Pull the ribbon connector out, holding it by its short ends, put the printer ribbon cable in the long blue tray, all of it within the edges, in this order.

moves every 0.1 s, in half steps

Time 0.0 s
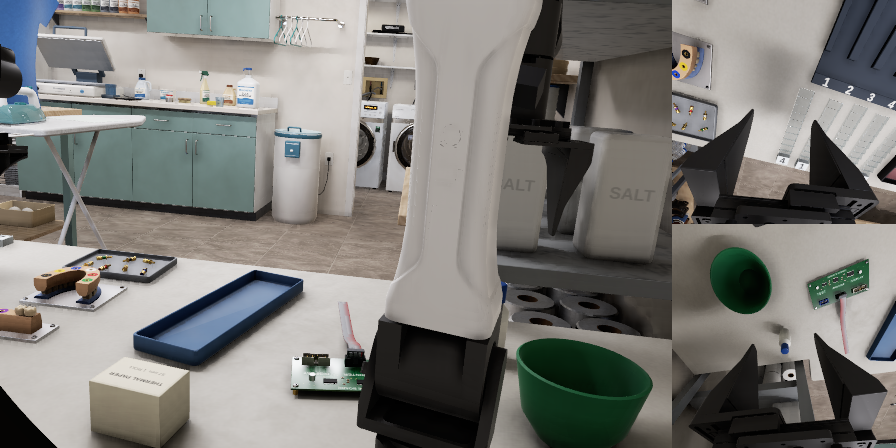C513 R541532372499600498400499509075 L375549423500600498400501509075

R500500500500500500460
R482504501500498500460
R455510504500496500460
R423522506501494499479
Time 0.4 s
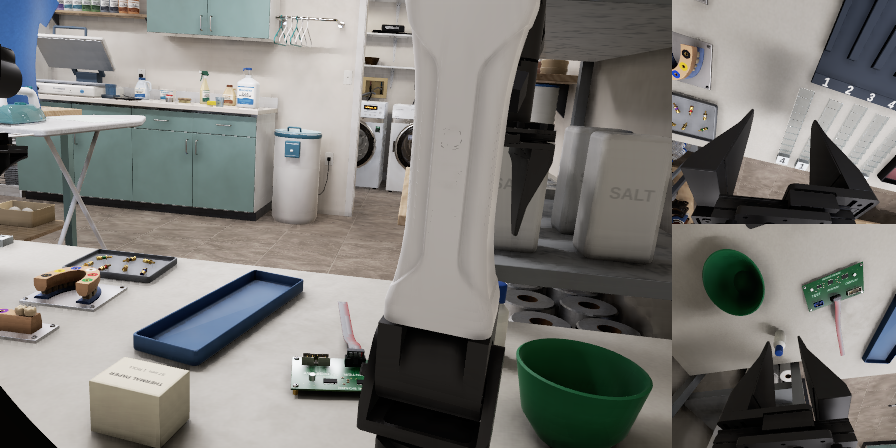C513 R535533373499600498400499507035 L375549423500600498400501509075

R404532508501492499500
R397548507501490499500
R404562505501490499500
R416572504501492499500
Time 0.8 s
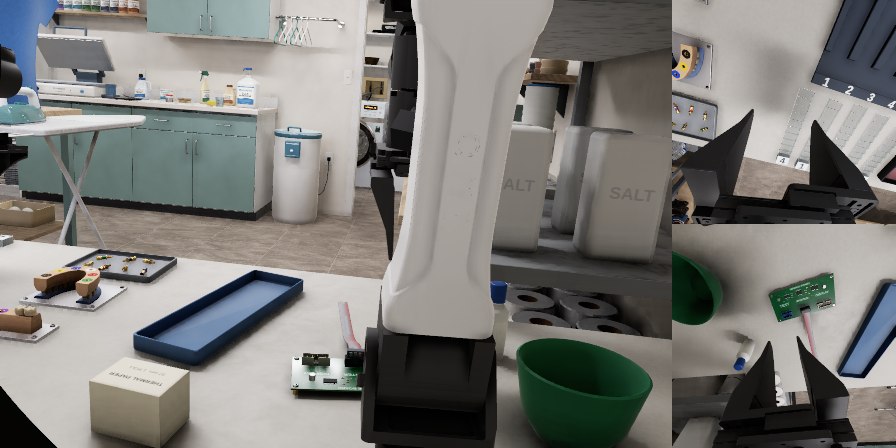C513 R517543375499600499400499500032 L375549423500600498400501509075

R433576502501492499500
R450570500501492499500
R468564498
R482546498499496499500
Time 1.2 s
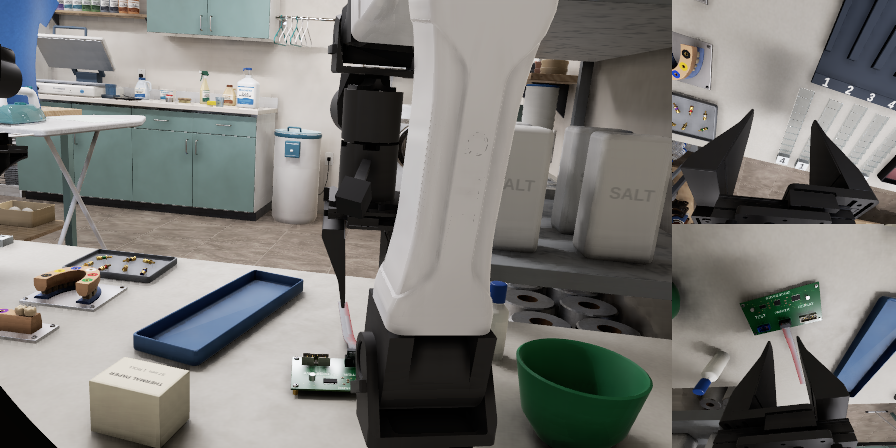C513 R508555375499600500400499496032 L375549423500600498400501509075

hold
hold
R500504497
hold
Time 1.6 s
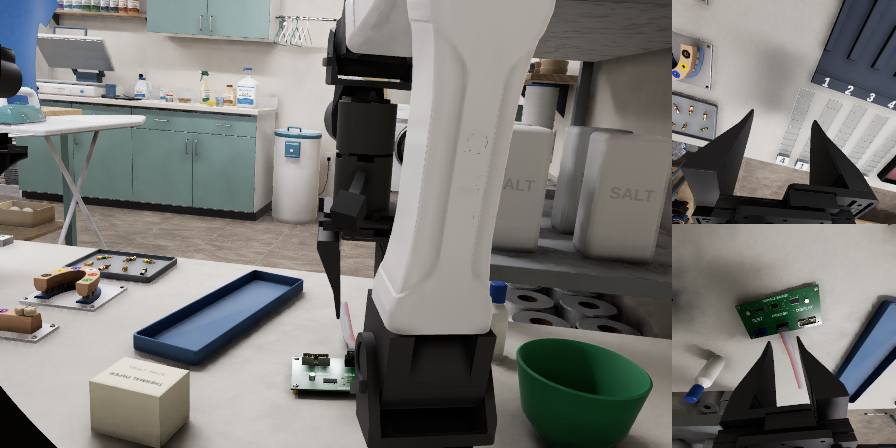C513 R507557375499600500400499495032 L375549423500600498400501509075

hold
hold
R504520502500498500500
R504536502500496500500
R503544500497494500500
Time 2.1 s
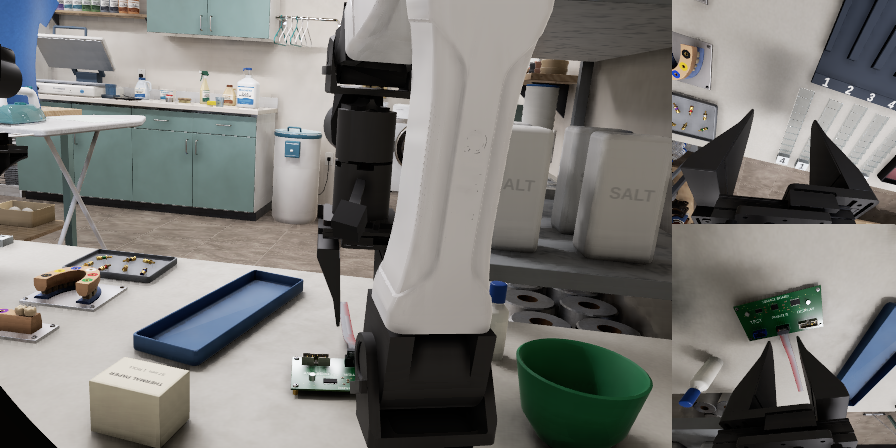C513 R508560375499600500400499494032 L375549423500600498400501509075

R503538500
R503530500499496501500
R501524499
R500518497
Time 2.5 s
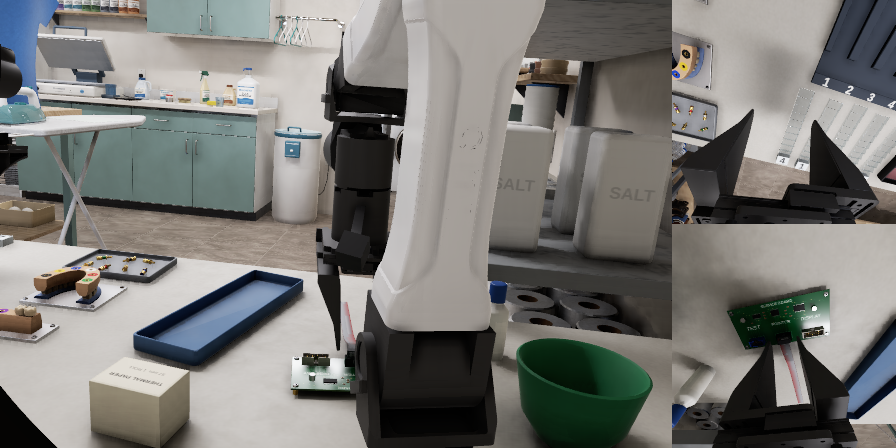C513 R508565375499600499400499492032 L375549423500600498400501509075

R499512499
hold
R501504499
R501504499
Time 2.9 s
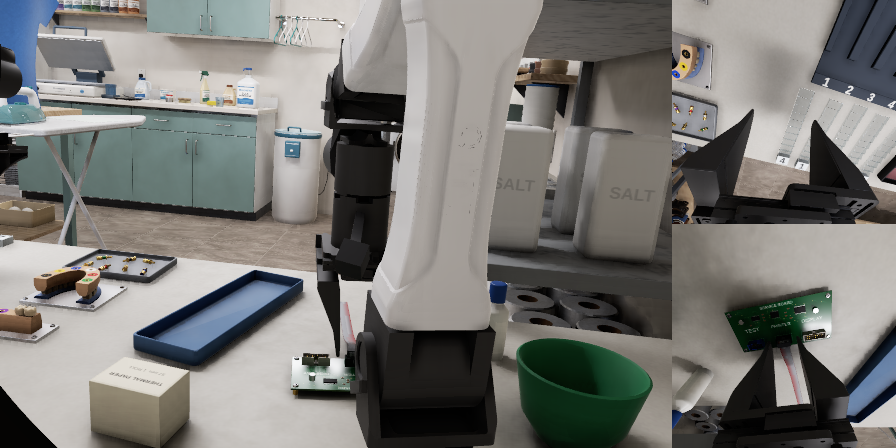C513 R508566375499600499400499492032 L375549423500600498400501509075

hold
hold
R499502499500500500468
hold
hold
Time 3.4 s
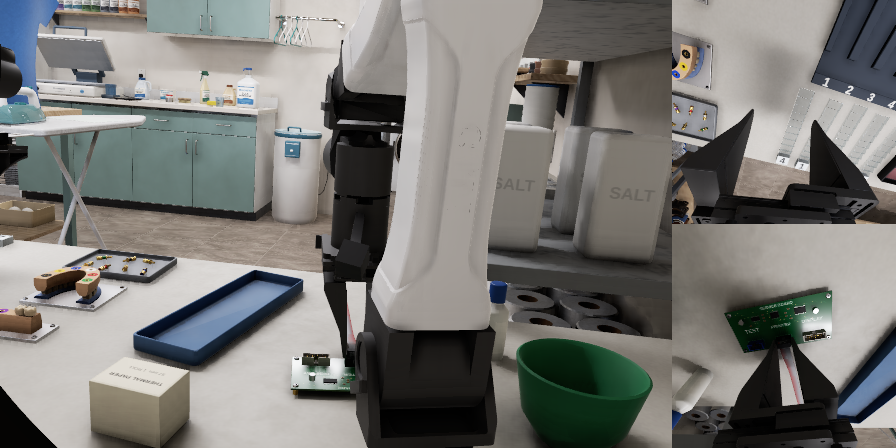C513 R508567375499600499400499491016 L375549423500600498400501509075

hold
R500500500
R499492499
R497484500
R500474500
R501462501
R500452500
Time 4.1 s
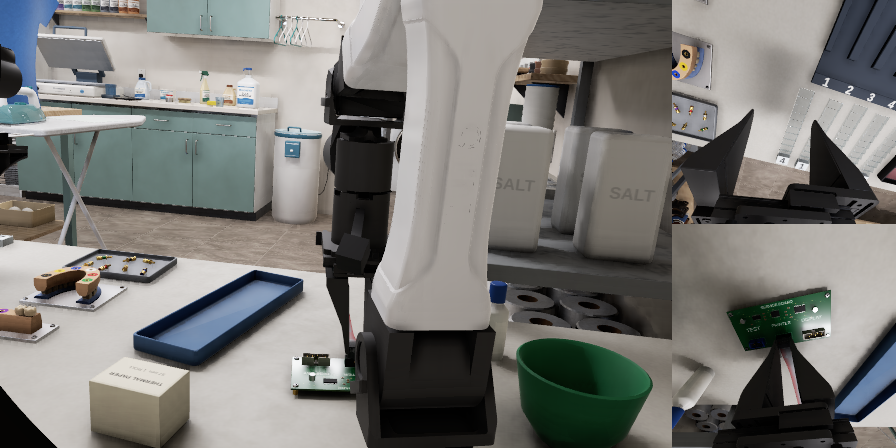C513 R508564375499600498400499492016 L375549423500600498400501509075

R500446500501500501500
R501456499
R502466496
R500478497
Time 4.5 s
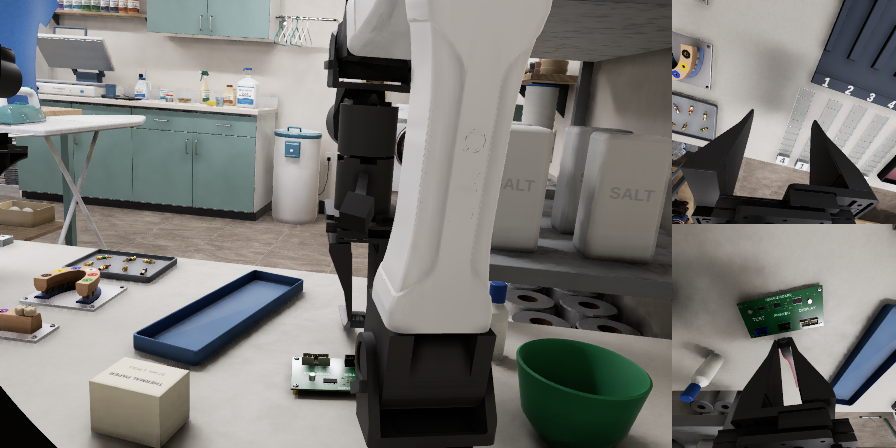C513 R508556375499600499400499492016 L375549423500600498400501509075

R500488500
R501494501
hold
R500492503
R498468507501504501500
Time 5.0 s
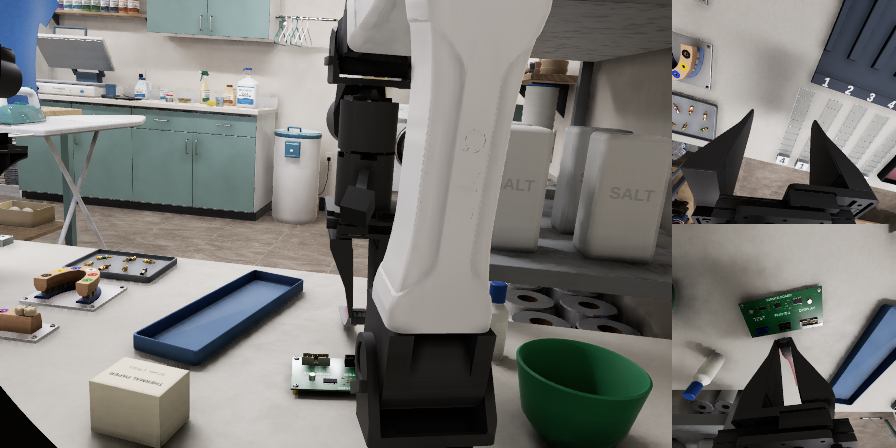C513 R508556375499600498400499492016 L375549423500600498400501509075

R497440514501508501500
R491414528504514502500
R483400538508518503500
R477400552514522503500
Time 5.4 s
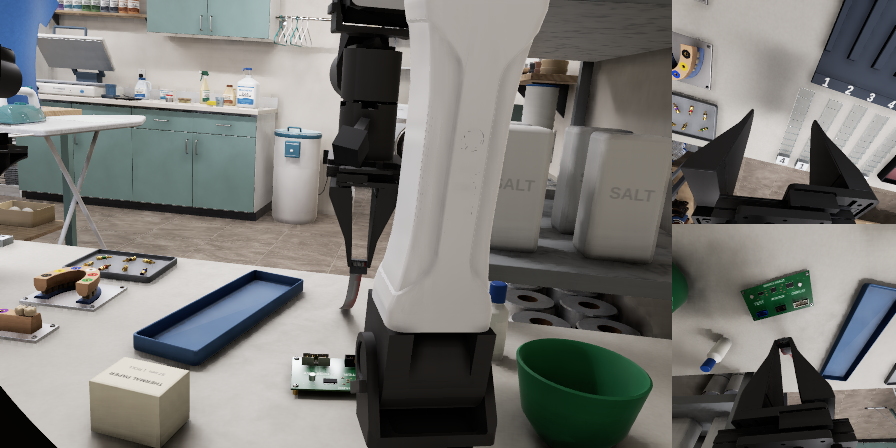C513 R507542379498600502400498499016 L375549423500600498400501509075

R471404560520522506500
R457414568522524509500
R444422575522524512500
R430440577518522513500
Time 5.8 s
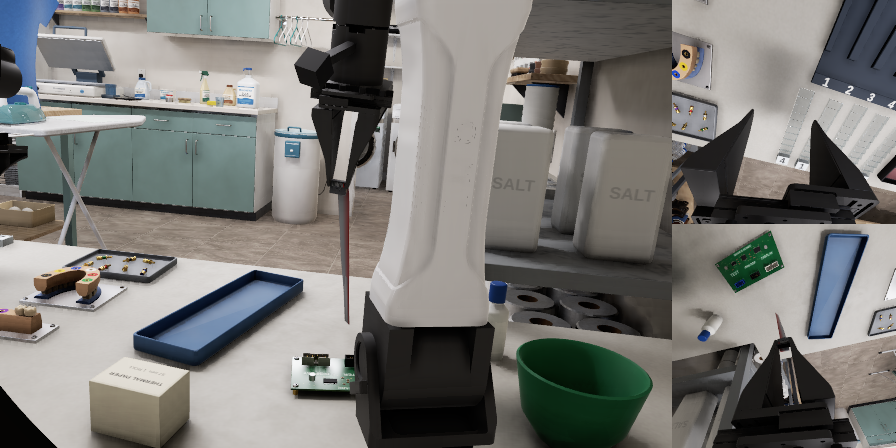C513 R500525392494599516401492514016 L375549423500600498400501509075

R423454578514522515500
R417470570508520514500
R420484561505516511500
R429494547503512509500
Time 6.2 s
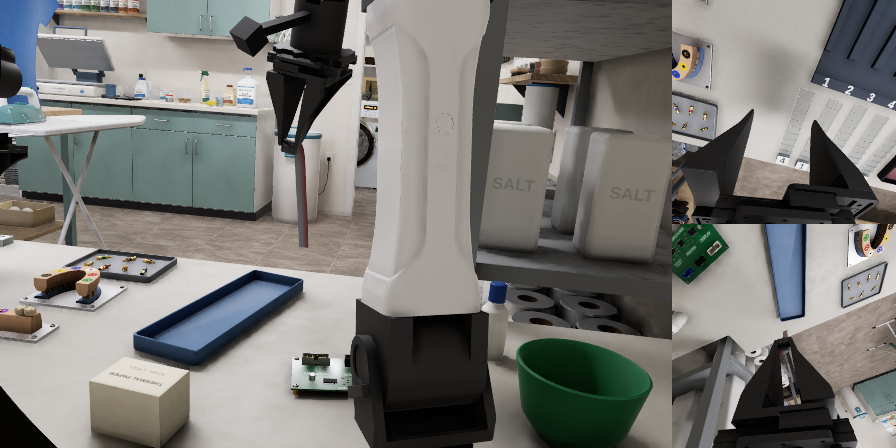C513 R485519406488596525405482525016 L375549423500600498400501509075

R439500538501510507500
R452504528500508506500
R465504522498504504500
R480504511500502503500
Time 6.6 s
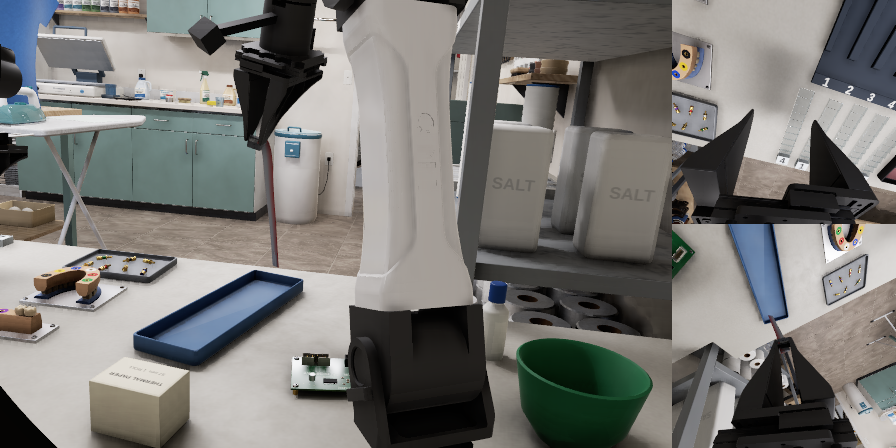C513 R476519411486596525407478530016 L375549423500600498400501509075

R490502507
hold
hold
hold
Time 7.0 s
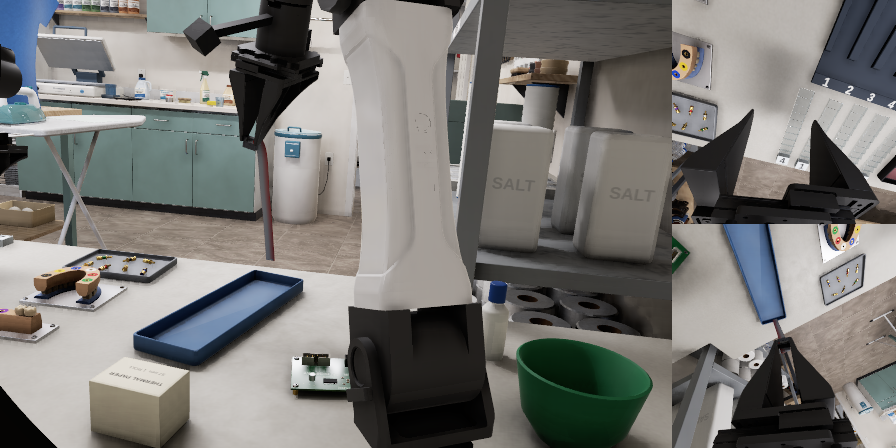C513 R475519412486596526407478530016 L375549423500600498400501509075

hold
hold
hold
hold
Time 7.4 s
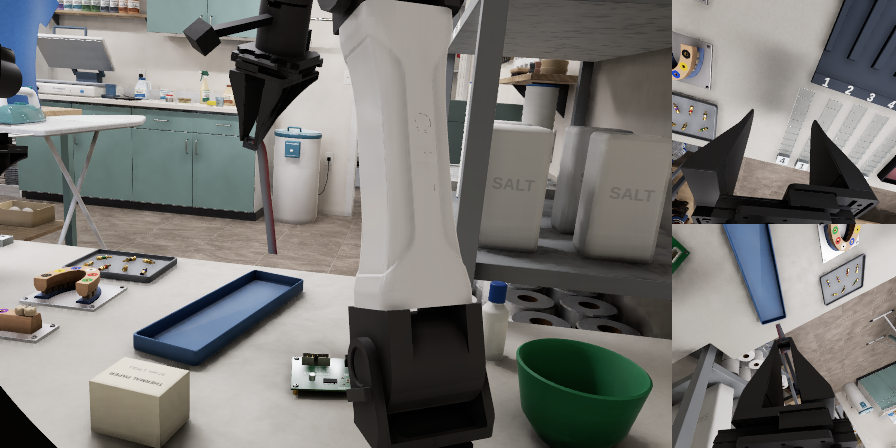C513 R475519412486596526407478530016 L375549423500600498400501509075

hold
hold
hold
hold
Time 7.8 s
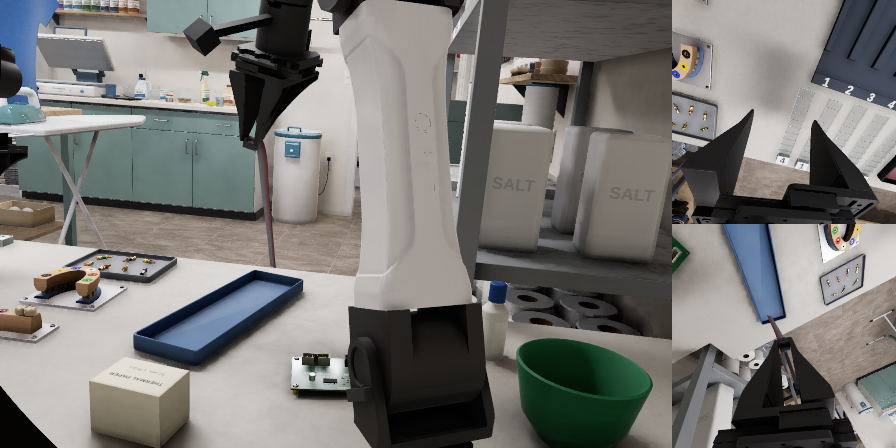C513 R475519412486596526407478530016 L375549423500600498400501509075

hold
hold
hold
hold
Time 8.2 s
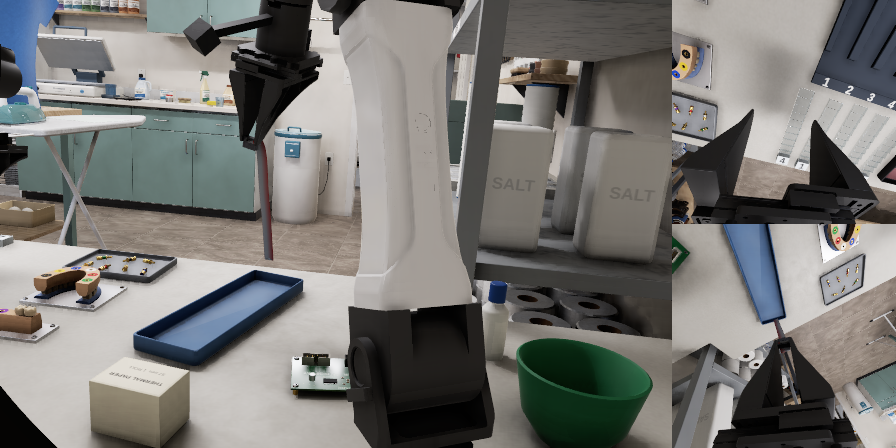C513 R475519412486596526407478530016 L375549423500600498400501509075

hold
hold
hold
hold
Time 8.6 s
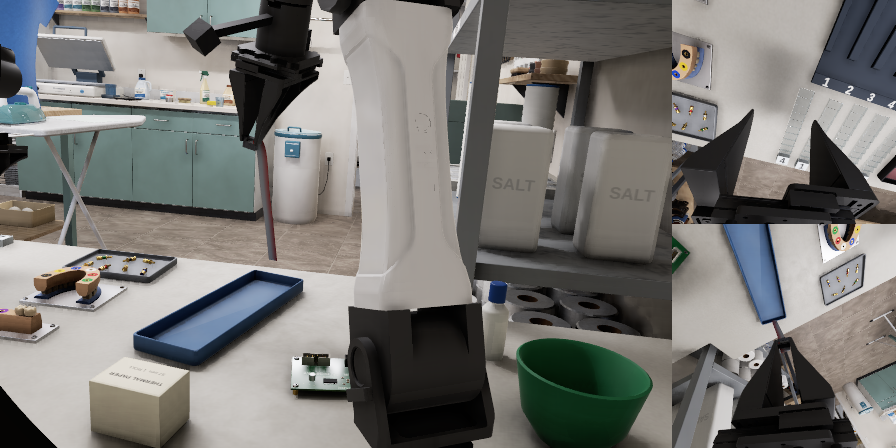C513 R475519412486596526407478530016 L375549423500600498400501509075

hold
hold
hold
hold
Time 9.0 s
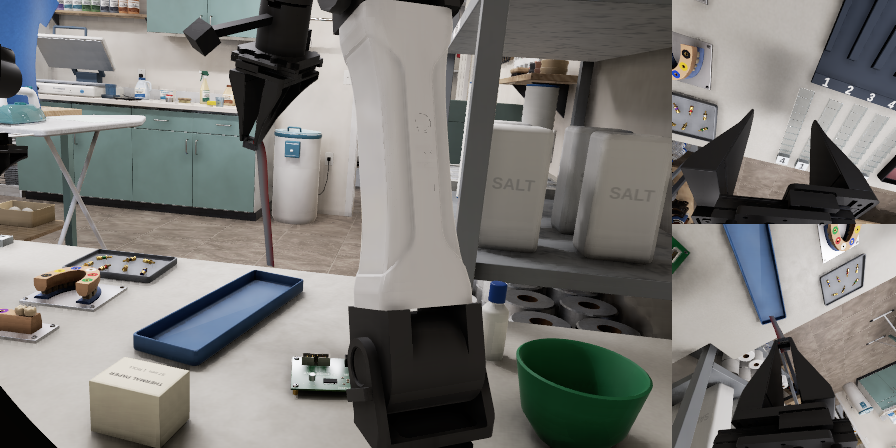C513 R475519412486596526407478530016 L375549423500600498400501509075

hold
hold
hold
hold
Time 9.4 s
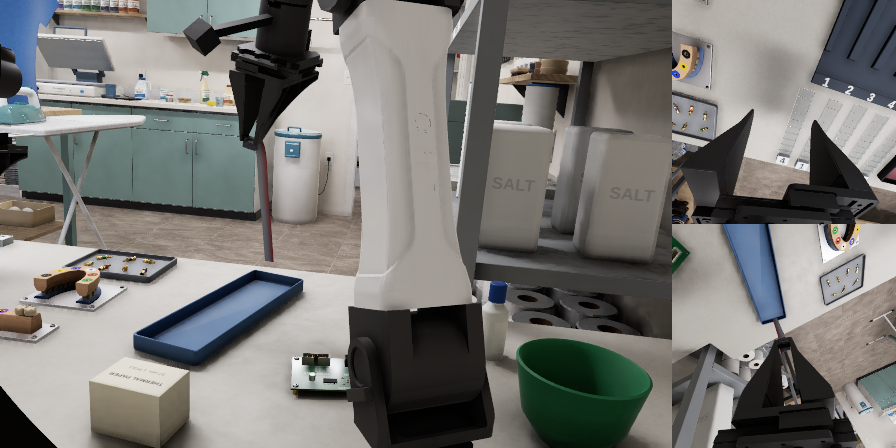C513 R475519412486596526407478530016 L375549423500600498400501509075

hold
hold
hold
hold
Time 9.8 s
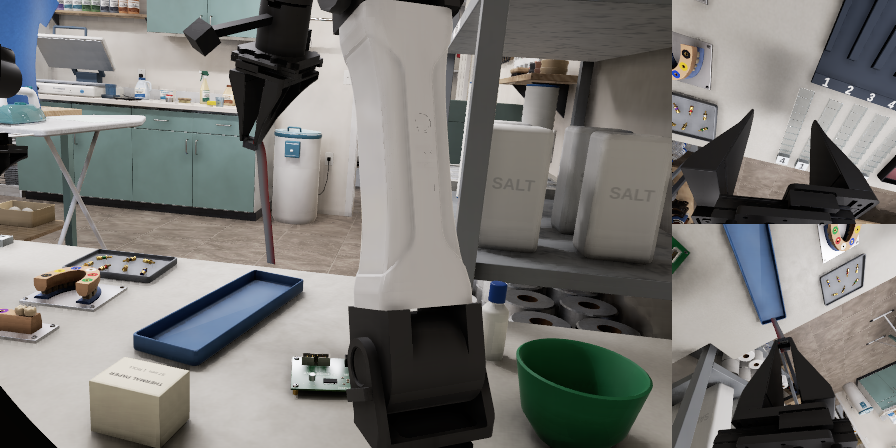C513 R475519412486596526407478530016 L375549423500600498400501509075

hold
hold
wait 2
R497520497496500498500
R496540490492500497500
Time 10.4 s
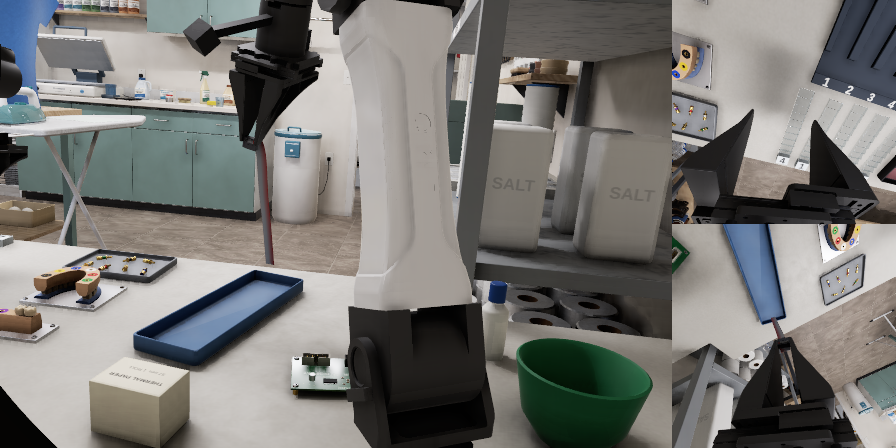C513 R475520412486596525407478530016 L375549423500600498400501509075

R489560474487500495500
R483566456486502494500
R475564438485500492500
R471562431485500492500
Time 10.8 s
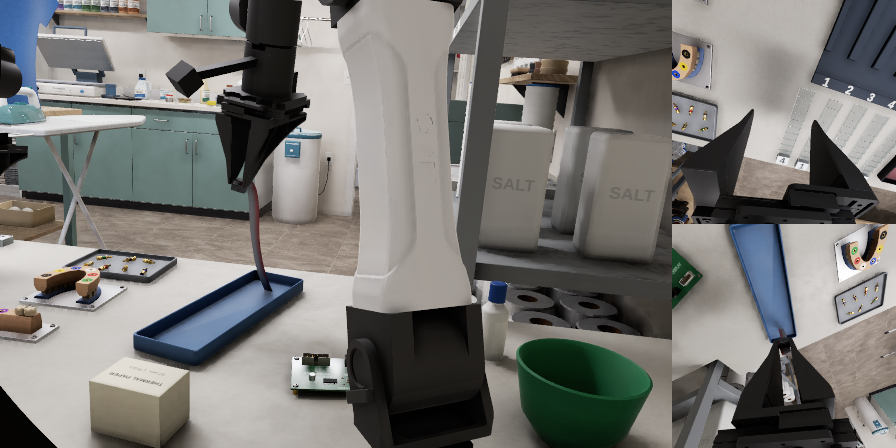C513 R472532405490598516406485532016 L375549423500600498400501509075

R470564427485500492500
R473570427483502491500
R475574430482502490500
R478576438483500491500
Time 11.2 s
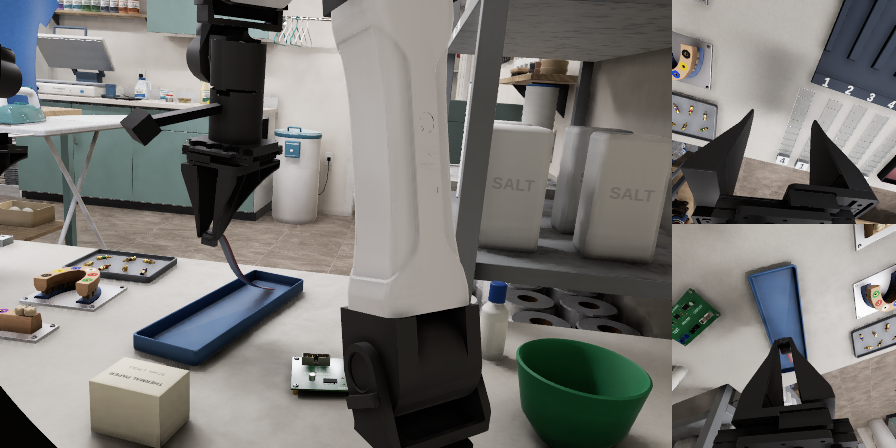C513 R467545391495600504406494533016 L375549423500600498400501509075

R483574450489500494500
R488574461
R491570470
R491562476
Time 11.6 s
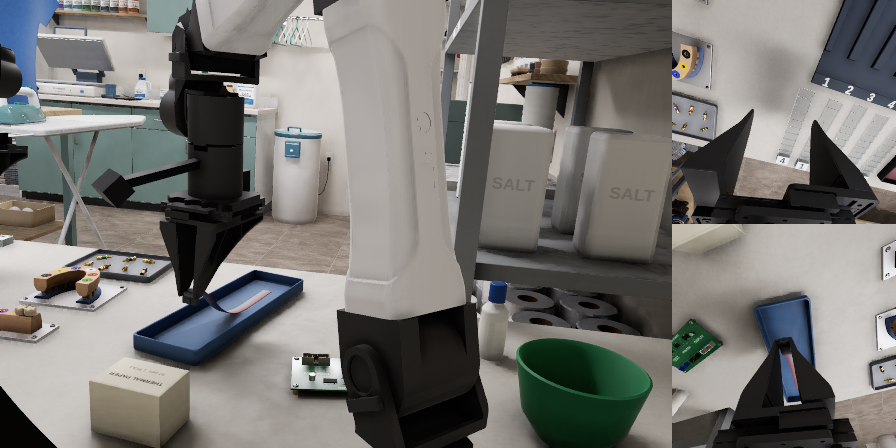C513 R464559384498600500406498534016 L375549423500600498400501509075

R491550484
R493544490
R499536493
R502528496
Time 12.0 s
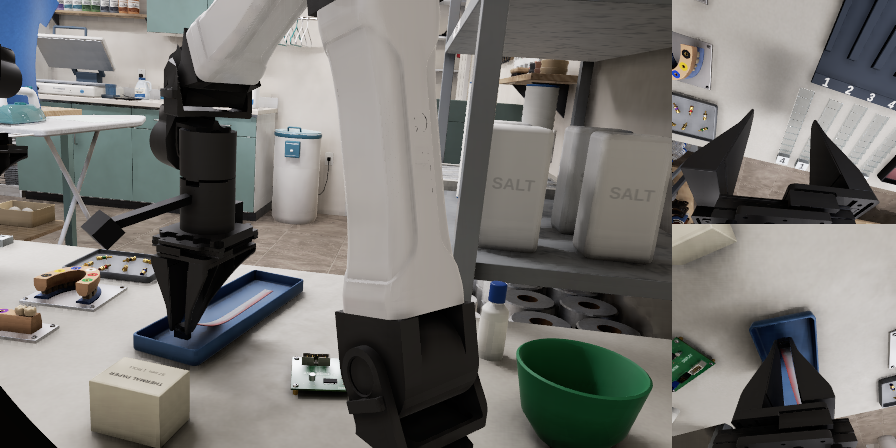C513 R463567382497600500406498533016 L375549423500600498400501509075

hold
R500510497
hold
hold
R500508497499500499516
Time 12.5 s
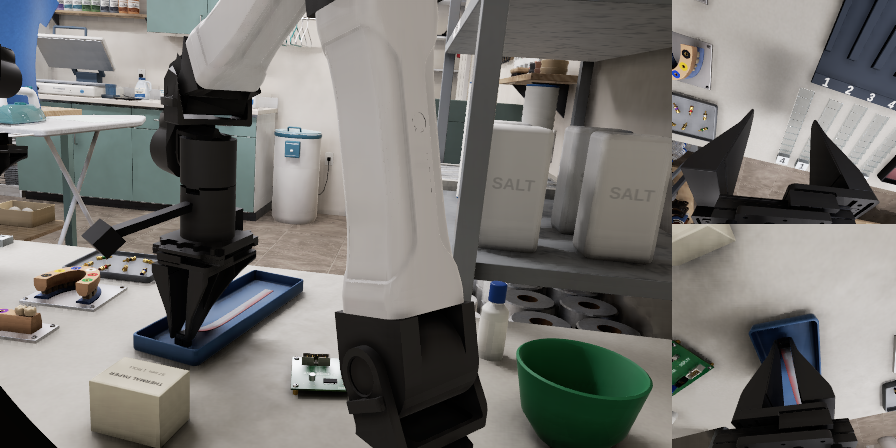C513 R463568381498600500406498533016 L375549423500600498400501509075

hold
hold
hold
R501496499
R501478499
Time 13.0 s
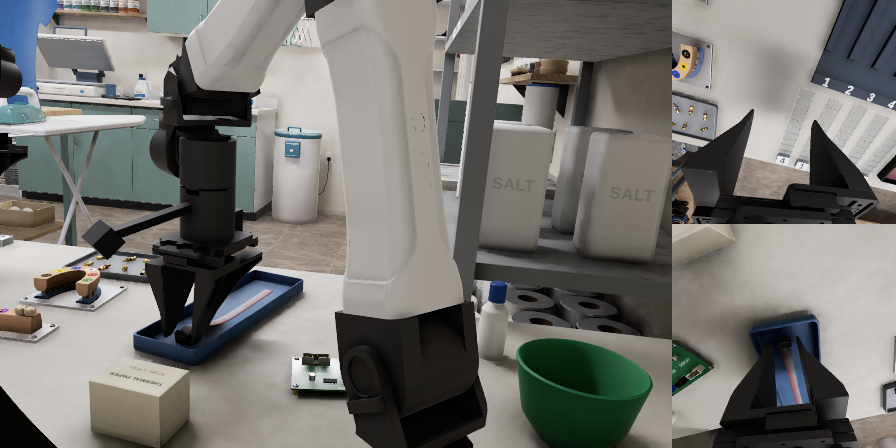C513 R463568381498600499406498534032 L375549423500600498400501509075

R499450499
R496418504
R496400507
R497402503
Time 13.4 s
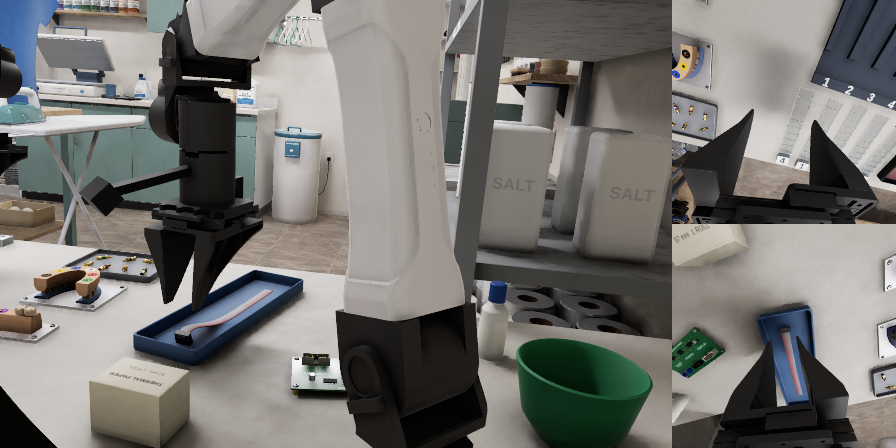C513 R463556382498600499406499534032 L375549423500600498400501509075

R499422499
R500446497
R501468499
hold
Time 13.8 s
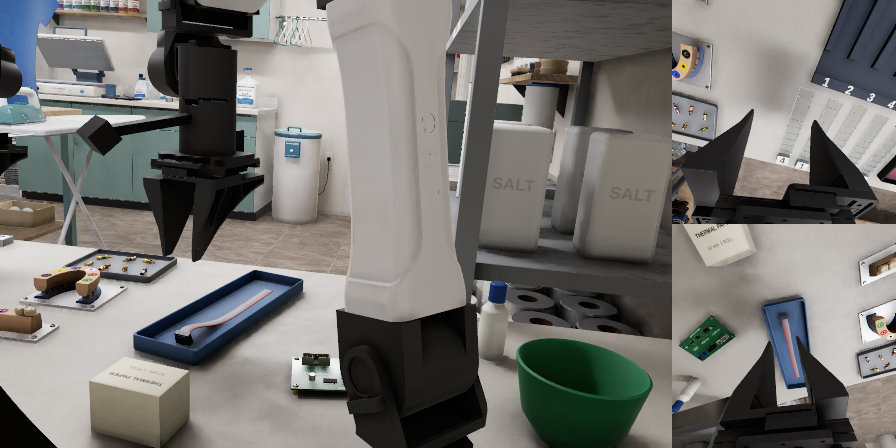C513 R463545381499600499406499533032 L375549423500600498400501509075

hold
hold
hold
hold
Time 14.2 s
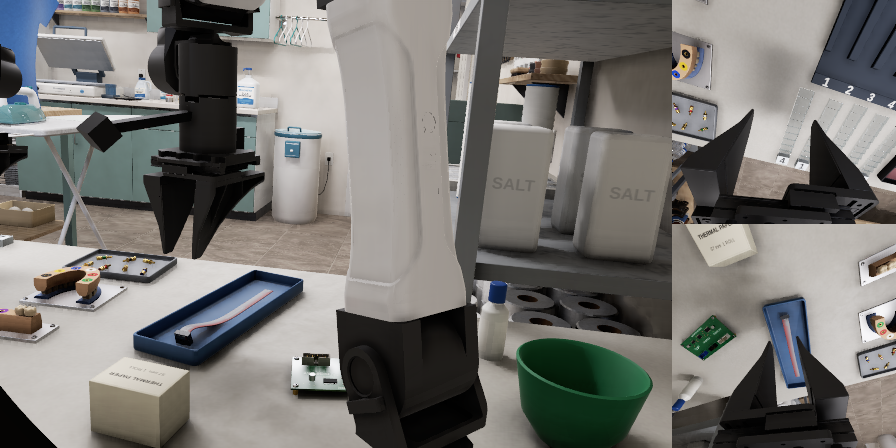C513 R463545381499600499406499533032 L375549423500600498400501509075

hold
hold
hold
hold
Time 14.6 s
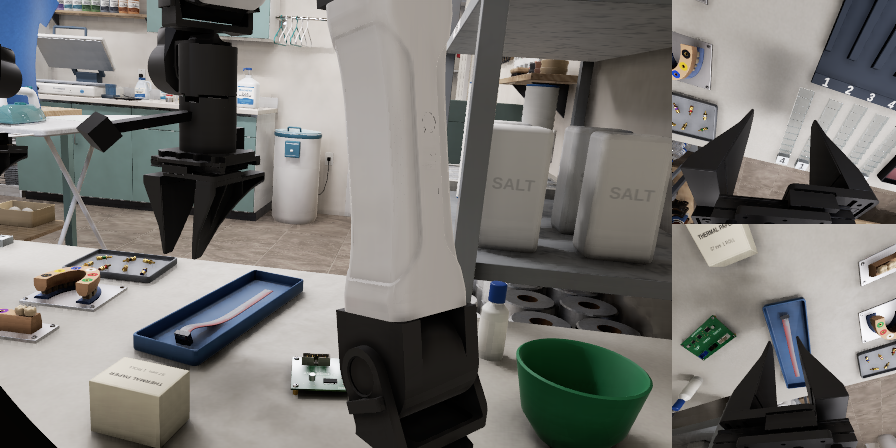C513 R463545381499600499406499533032 L375549423500600498400501509075

done
